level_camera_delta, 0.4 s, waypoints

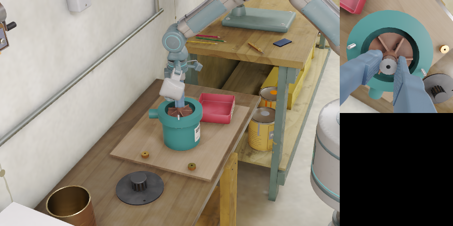R -18 834 1318, 0 100 0, 0 0 -100, 24. Base. Camera 1017, -4 55 83, 100 6 0

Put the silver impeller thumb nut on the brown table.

R510500504499397499476 B500500500
